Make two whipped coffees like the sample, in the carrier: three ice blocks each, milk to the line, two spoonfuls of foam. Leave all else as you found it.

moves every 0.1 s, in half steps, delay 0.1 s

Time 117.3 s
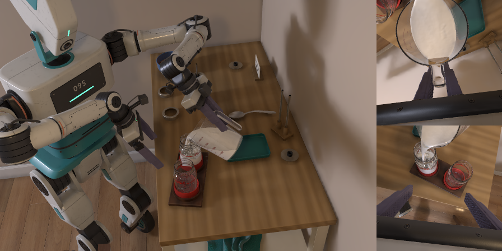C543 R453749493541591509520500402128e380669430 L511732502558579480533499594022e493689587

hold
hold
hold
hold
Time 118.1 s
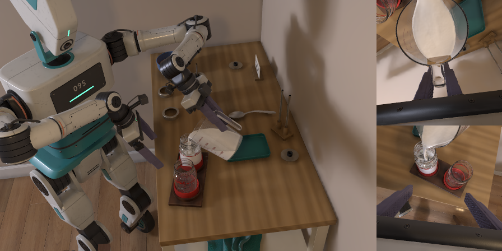C543 R453749493541591509520500402128e380669430 L511733502557579480533499594022e493689587

L514524495509502525500
L514528495511500527500e501498486
L512524495509500525500
L510520495508500521500
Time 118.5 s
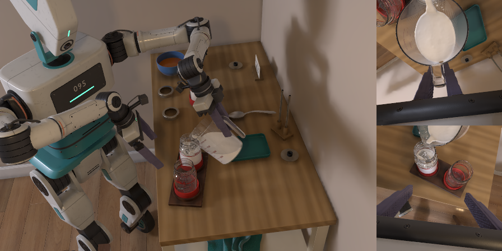C543 R453749494541591509520500402128e380669430 L514739501540591486534499594022e493690585

L504510498505500512500
L500502500
hold
hold
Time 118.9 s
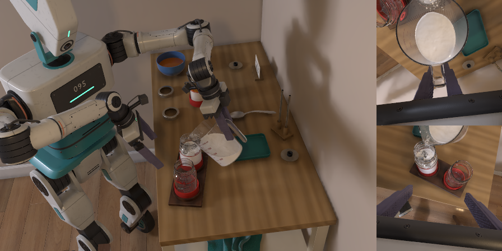C543 R453749493541591509520500402128e379669430 L515741500533594489534499594022e493690582

hold
hold
hold
L498496500500500500500
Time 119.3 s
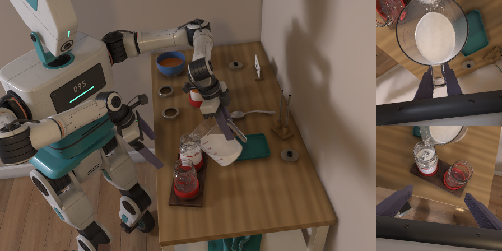C543 R453749493541591509520500402128e379669430 L515741500533594489534499594022e493690582

hold
hold
hold
hold
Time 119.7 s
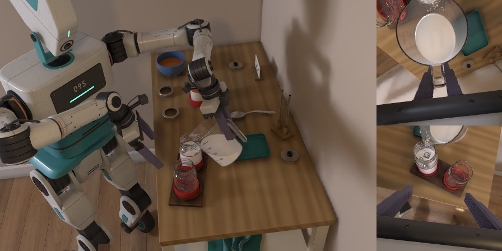C543 R453749493541591509520500402128e379670430 L515741500533594489534499594022e493690582

hold
hold
hold
hold
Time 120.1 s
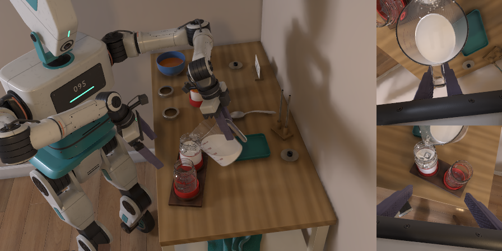C543 R453749493541591509520500402128e379669430 L515741500533594489534499594022e493690582

hold
hold
hold
hold
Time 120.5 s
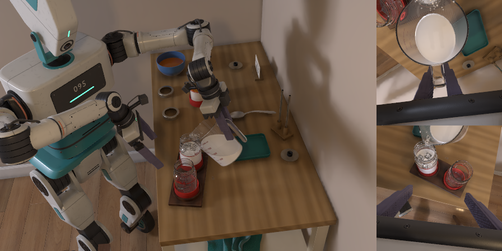C543 R453749493541591509520500402128e379669430 L515741500533594489534499594022e493690582

hold
hold
hold
hold
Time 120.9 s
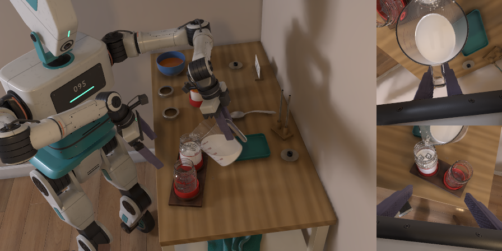C543 R453749493541591509520500402128e379669430 L515741500533594489534499594022e493690582

hold
hold
hold
hold
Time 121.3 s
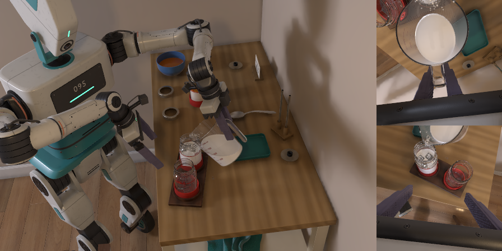C543 R453749493541591509520500402128e379669430 L515741500533594489534499594022e493690582

hold
hold
hold
hold
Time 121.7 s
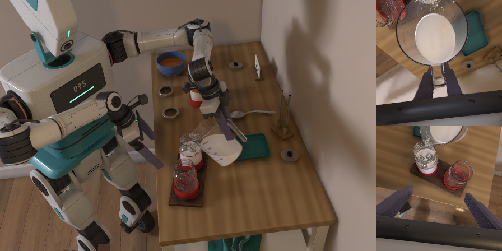C543 R453749493541591509520500402128e379669430 L515741500533594489534499594022e493690582

hold
hold
hold
hold
